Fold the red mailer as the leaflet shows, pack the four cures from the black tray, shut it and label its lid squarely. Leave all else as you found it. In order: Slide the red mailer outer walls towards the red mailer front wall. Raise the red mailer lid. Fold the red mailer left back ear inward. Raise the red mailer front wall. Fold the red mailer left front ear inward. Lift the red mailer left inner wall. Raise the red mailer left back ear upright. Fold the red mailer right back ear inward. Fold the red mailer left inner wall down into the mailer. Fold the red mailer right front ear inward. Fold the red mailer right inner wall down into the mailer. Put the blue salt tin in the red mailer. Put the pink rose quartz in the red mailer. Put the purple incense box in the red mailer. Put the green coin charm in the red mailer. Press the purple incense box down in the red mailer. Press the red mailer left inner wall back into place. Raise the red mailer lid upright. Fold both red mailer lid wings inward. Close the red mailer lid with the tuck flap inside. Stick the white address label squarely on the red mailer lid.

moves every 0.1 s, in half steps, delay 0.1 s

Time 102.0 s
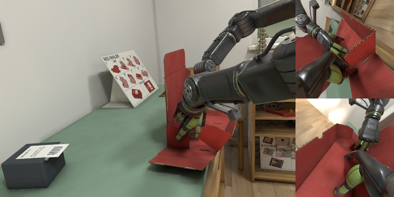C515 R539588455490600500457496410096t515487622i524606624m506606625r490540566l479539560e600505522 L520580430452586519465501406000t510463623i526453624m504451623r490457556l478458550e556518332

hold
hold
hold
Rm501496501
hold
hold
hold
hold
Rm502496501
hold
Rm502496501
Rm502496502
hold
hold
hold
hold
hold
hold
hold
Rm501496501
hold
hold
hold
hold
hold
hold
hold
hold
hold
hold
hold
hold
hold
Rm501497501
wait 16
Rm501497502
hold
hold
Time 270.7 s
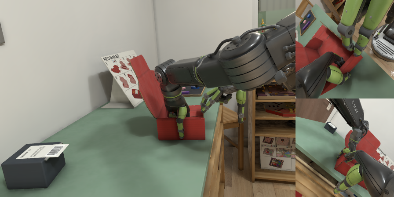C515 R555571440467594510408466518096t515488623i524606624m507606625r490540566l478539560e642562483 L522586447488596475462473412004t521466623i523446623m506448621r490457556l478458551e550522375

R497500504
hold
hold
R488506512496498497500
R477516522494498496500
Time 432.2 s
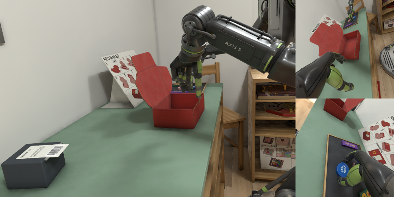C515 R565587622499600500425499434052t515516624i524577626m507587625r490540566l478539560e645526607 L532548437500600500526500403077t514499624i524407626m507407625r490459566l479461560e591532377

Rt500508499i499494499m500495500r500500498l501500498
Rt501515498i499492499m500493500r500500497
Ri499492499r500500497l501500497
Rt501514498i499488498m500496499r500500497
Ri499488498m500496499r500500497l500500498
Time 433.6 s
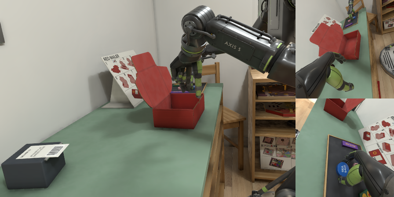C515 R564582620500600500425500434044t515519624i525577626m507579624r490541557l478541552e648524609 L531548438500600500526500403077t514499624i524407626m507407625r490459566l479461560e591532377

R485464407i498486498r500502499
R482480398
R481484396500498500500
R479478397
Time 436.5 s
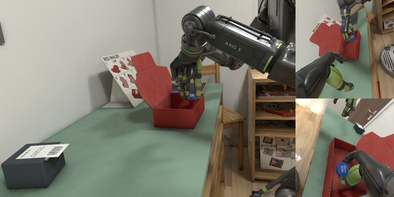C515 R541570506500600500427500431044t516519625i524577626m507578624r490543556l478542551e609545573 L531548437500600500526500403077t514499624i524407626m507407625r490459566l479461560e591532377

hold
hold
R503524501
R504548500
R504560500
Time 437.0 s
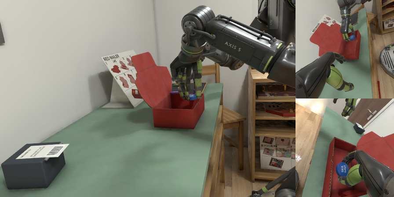C515 R541573506500600500427500431044t516519625i524577626m507578624r490543556l478542551e611547573 L531548437500600500526500403077t514499624i524407626m507407625r490459566l479461560e591532377

R503558501
R503558501
R502552499t503514497
R502532499
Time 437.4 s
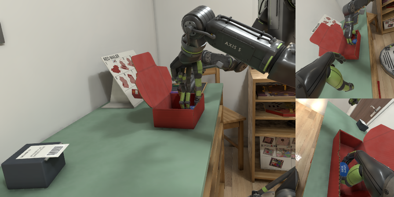C515 R542586506500600500427500431044t516519625i524577626m507578624r490543556l478542551e615550572 L532548437500600500526500403077t514499624i524407626m507407625r490459566l479461560e591532377

R503510501
R503510503502500499500
hold
Rt502512498i498491499
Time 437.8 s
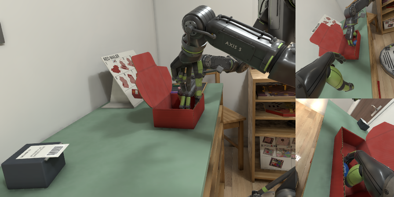C515 R541588506500600500427499431044t516518624i524576626m507578624r490543556l478542551e615550571 L532548437500600500526500403077t514499624i524407626m507407625r490459566l479461560e591532377

Rt501504500i499497500
Rt500499500i500501500m500501500
Rt500497500i500504500m500504500
Rt500495500i500506500m500506500
Rt500489500i500512500m500507501r500498504l500499504
Rt500488500i500512500m500504501r500499504l500499503
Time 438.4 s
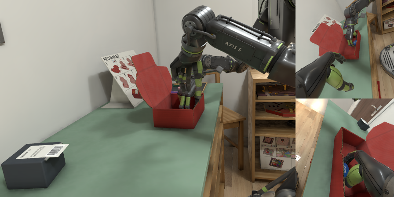C515 R541588506500600500427499431050t516516624i524578625m507583624r490543556l478541551e615550571 L532548437500600500526500403077t514499624i524407626m507407625r490459566l479461560e591532377

Rt499487500i500512500r500498507l501498506
Rt499490500i499508499l500500503
Ri499502499r500500503l500500503
R507502506t499492500i500496500m500502501r500500502l500500502
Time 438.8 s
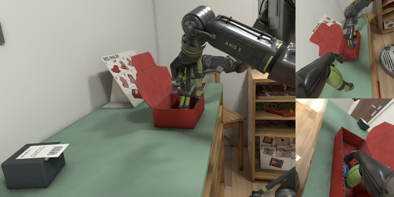C515 R541588506500600500427499431066t515508624i523591625m507584625r490540563l478540557e615550571 L532548437500600500526500403077t514499624i524407626m507407625r490459566l479461560e591532377

R507466506i500495501r500500502
R504422505t500501500
R501394502t500505500i500498500r500500501l501500501
R504392505500502500500t500506500
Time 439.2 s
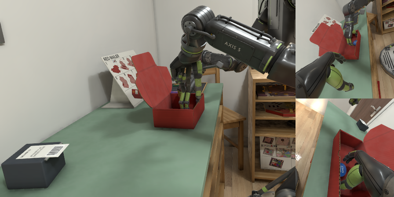C515 R541578506500600500427500432069t515503624i523587626m507587626r490540565l478540559e611547573 L531548437500600500526500403077t514499624i524407626m507407625r490459566l479461560e591532377

R508396516500506500500t500504500
R514404535500512500500m500499499
R521426560500514500500
R527448582499516498500l500499500
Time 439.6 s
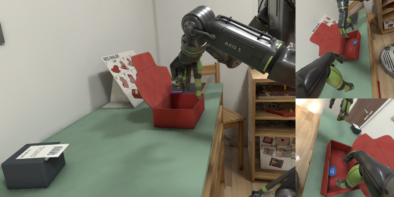C515 R543557511499600500423499436064t515507624i523586625m507586625r490540566l479540559e608541578 L531548437500600500526500403077t514499624i524407626m507407625r490459566l479461560e591532377

R532476595499516498500
R535498600499516498500
R535510600500514500500
R534512598500514500500
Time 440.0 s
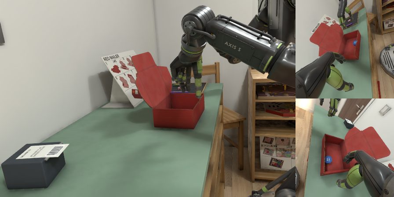C515 R550553532500600500416500446063t515508624i523586625m507586625r490540566l479539559e622539592 L532548437500600500526500403077t514499624i524407626m507407625r490459566l479461560e591532377

R532514599502516499500
R528514601502516499500
R525514602500516500500e578470541
R519514604499516498500e573470534
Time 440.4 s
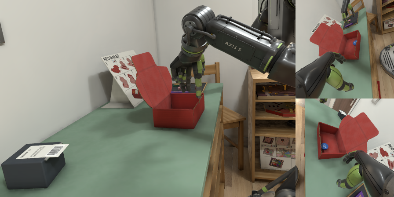C515 R556556556499600500410500457063t515508624i523586625m507586625r490540566l479539559e639533603 L532548437500600500526500403077t514499624i524407626m507407625r490459566l479461560e591533377

R508516604499516498500
R500514605500516500500
R493514604500516500500
R486514602502516499500
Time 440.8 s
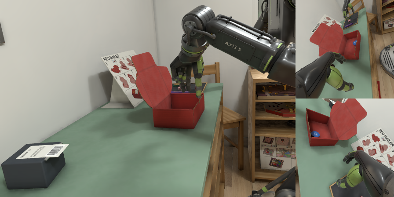C515 R557559576500600500406500466063t515508624i523586625m507586625r490540566l479539559e650526608 L532548437500600500526500403077t514499624i524407626m507407625r490459566l479461560e591532377

R481514602503516501500
R477512601501516502500
R477512601500516500500
R474512600502514499500
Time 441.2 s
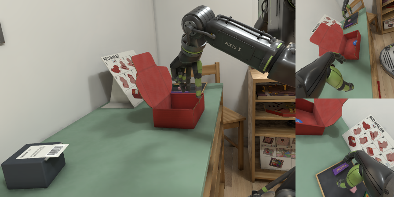C515 R552562598500600500402500478063t515508624i523586625m507586625r490540566l479539559e649524609 L532548437500600500526500403077t514499624i524407626m507407625r490459566l479461560e591532377

R474516600503512501500
R475520596501508502500
R479534585
R484546570
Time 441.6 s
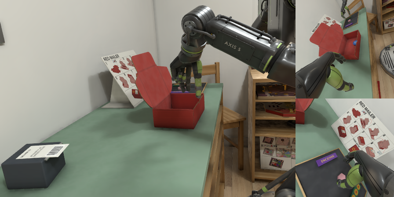C515 R547567619500600499401500485063t515508624i523586625m507586625r490540566l479539559e642525608 L532548438500600500526500403077t514499624i524407626m507407625r490459566l479461560e591532377

R492534540
hold
R502498499
hold
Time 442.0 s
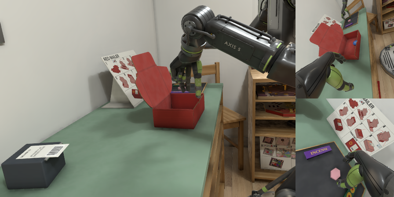C515 R545573626500600499401500485063t515508624i523586625m507586625r490540566l479539559e638526607 L532548438500600500526500403077t514499624i524407626m507407625r490459566l479461560e591532377

R502500499t500499500i500502500m500502500
R503516503502502499500
R508532505i500501500
R508542503
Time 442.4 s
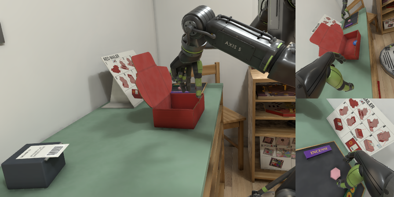C515 R545575627500600500401500486066t515507624i524587625m507587625r490540566l479539559e639527606 L532548437500600500526500403077t514499624i524407626m507407625r490459566l479461560e591532377

R505542502
R502542499
R502540499
R502526499
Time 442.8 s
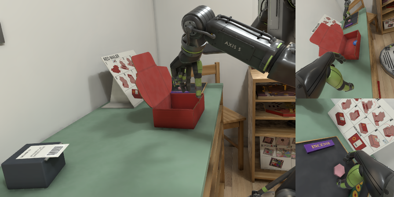C515 R546585628500600500401500486066t515507624i524587625m507587625r490540566l479539559e637531604 L532548438500600500526500403077t514499624i524407626m507407625r490459566l479461560e591532377

hold
hold
hold
Rt500505500i500495500m500495501
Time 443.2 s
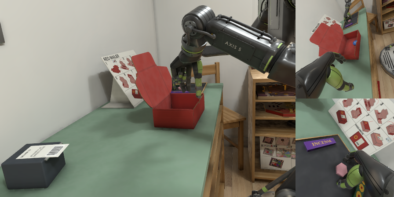C515 R546587628500600500401500486066t515507624i524587625m507587625r490540566l479539559e637531604 L532548437500600500526500403077t514499624i524407626m507407625r490459566l479461560e591532377

hold
Rt500505500i500495500
Rt500504500i500495500m499495500
Rt500504500i500495500m499495500
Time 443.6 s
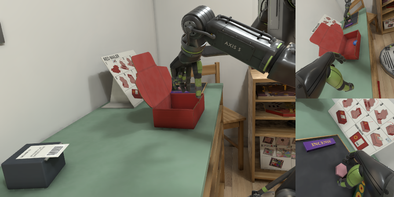C515 R545587628499600500401499486056t515512624i524581625m507584625r490540566l479539559e637531603 L532548437500600500526500403077t514499624i524407626m507407625r490459566l479461560e591532377

Rt500504500i500495500m500495500
Rt500504500i500495500m500495500
R504502499t500504500i500495500m500495500
Rt500504500i500495500m500495500
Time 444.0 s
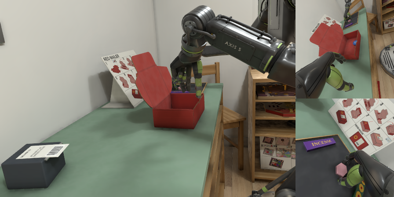C515 R546587628500600500401500486047t515516624i524575625m506579625r490540566l479539559e637531604 L532548437500600500526500403077t514499624i524407626m507407625r490459566l479461560e591532377

Rt500504500i500495500m500495500
Rt500504500i500495500m500495500
Rt500505500i500494500m500495500
Rt500499500i500499500m500495500
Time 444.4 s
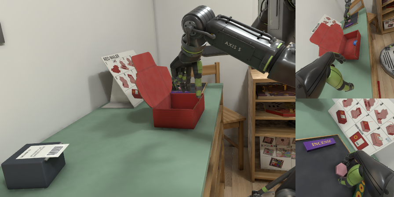C515 R546587628499600500401499486040t515518625i524572626m506572626r490540566l479539559e637531604 L532548437500600500526500403077t514499624i524407626m507407625r490459566l479461560e591532377

Rt500499500m500498500
Rt501507499i499495499m500498499
Rt501514498i499493499m500497499r500500497l500501498
Rt501518497i499491498m500494498l501500497
Rt501516497i499491498r500500497l501501497
Ri499490498m500493498r500500497l501501498
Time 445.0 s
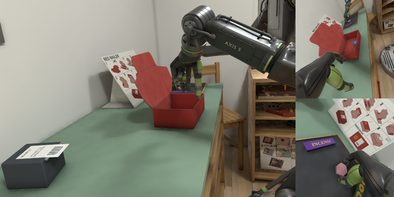C515 R546587628499600500401500486037t515520624i524572626m506572625r490540562l479540556e637531604 L532548437500600500526500403077t514499624i524407626m507407625r490459566l479461560e591532377

Rr500500497l500500498
Rr500500497l500500498
hold
Rr500501497l500501498
R505496496
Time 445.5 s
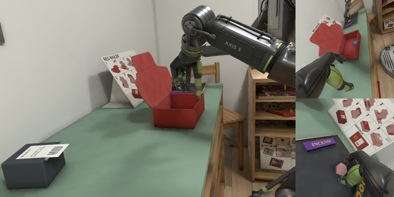C515 R546587628500600500401500486037t515520624i524571626m506572625r490541559l479540553e637531604 L532548437500600500526500403077t514499624i524407626m507407625r490459566l479461560e591532377

R509464486
R515428473500498500500r499501498l500501498
R525418449500492500500t501514497i499491498
R536436426500486500500t502515497r500501499
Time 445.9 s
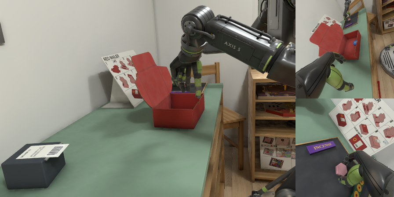C515 R548577624500600501401500485037t514519624i524571626m506571625r490542557l478541551e644527607 L531548438500600500526500403077t514499624i524407626m507407625r490459566l479461560e591532377

R539452412498484501500r500502499
R537460408497484499500
R529468403497482499500
R522474401498482501500
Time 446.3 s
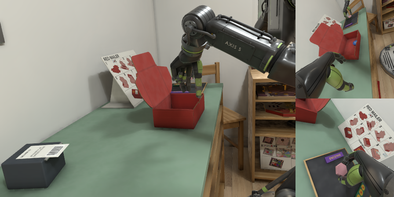C515 R556567603500600501404500472037t515519624i524571626m506571625r490543555l478542551e653523609 L532548437500600500526500403077t514499624i524407626m507407625r490459566l479461560e591532377

R514480398497482499500
R507484396499482498500
R498488396500482500500t502513498i499492499
R494490395500484500500t501511499i499493499m500495499
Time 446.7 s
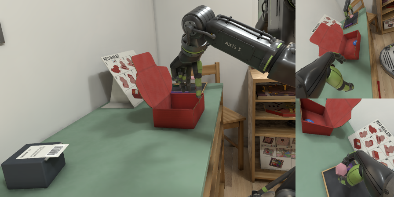C515 R558564583500600501408500461037t515519624i524571626m506571625r490543555l478542551e651526608 L532548437500600500526500403077t514499624i524407626m507407625r490459566l479461560e591532377

R490492397498484501500t501511498
R487494396498482501500
R484496397500482500500
R482494398500482500500
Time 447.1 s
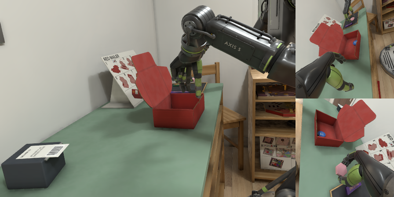C515 R555563561500600500414500449038t515519624i524571626m506571626r490543555l478542551e640534602 L532548437500600500526500403077t514499624i524407626m507407625r490459566l479461560e591532377

R476494400498482501500
R469496403498482501500
R459496406500484500500
R452496409501484502500
